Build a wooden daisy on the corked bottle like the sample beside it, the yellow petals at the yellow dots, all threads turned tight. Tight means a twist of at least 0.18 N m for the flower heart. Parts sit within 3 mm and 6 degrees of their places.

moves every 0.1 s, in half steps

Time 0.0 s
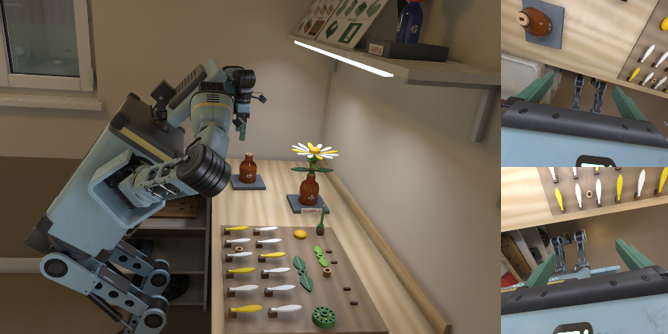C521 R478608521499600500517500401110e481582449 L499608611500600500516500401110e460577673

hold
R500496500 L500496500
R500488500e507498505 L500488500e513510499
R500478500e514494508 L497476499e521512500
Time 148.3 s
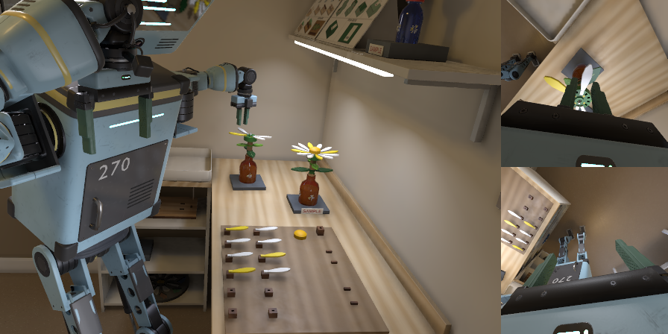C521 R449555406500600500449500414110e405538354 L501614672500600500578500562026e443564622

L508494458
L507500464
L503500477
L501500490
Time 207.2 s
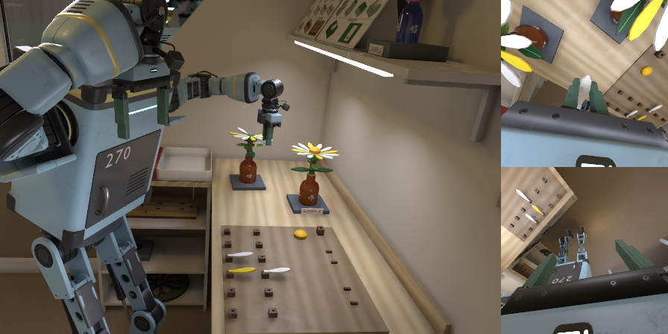C521 R454555429500600500463500407110e418537371 L528615617501600499545499411019e454569641

L508468628503484501500
L505472631503486501500
L501482632502486499500e500504500
L496490632502486499500
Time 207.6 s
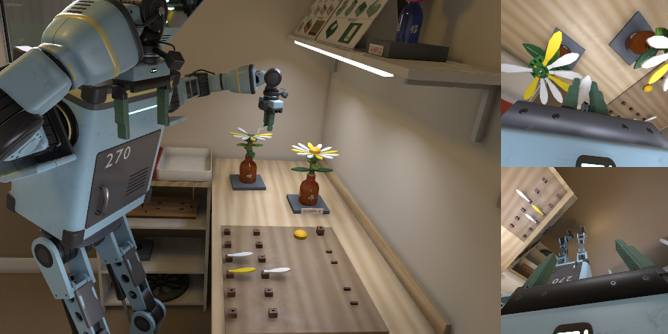C521 R454555429500600500463500407110e418537371 L529609645500600499554499416019e452568641

L490502629502486499500
L486512619503488501500
L487530589503490501500
L494542552504494500500
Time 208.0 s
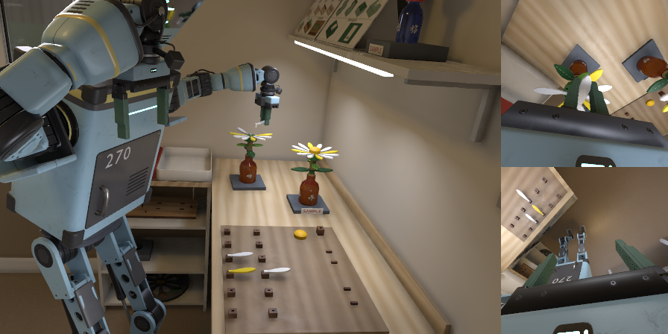C521 R454555429500600500463500407110e418537371 L526610667500600499561499421019e455568641

L497536523
L500520507
L500508500
hold
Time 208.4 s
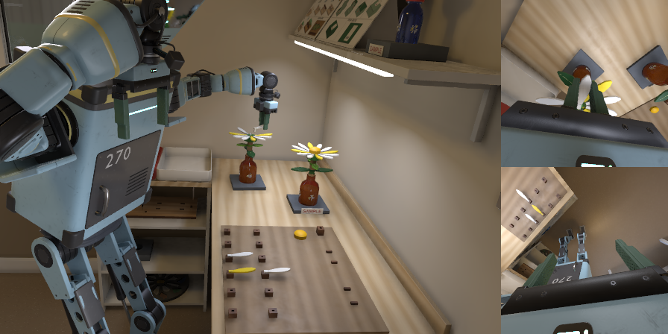C521 R454555429500600500463500407110e418537371 L526617672501600501562500422019e454568641

L502500499
hold
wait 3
L501508497
L501516497
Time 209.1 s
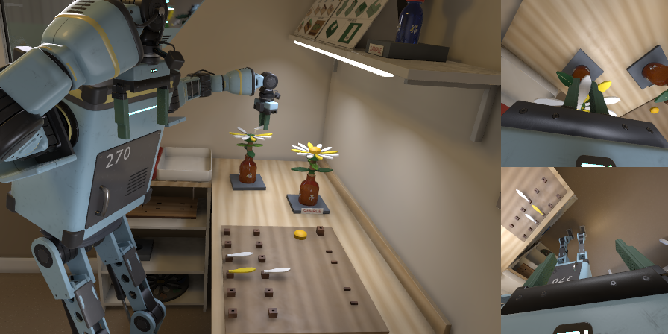C521 R454555429500600500463500407110e418537371 L526617671501600501562500422019e454568641

L500518500
L501516502
L501518502
L500520500
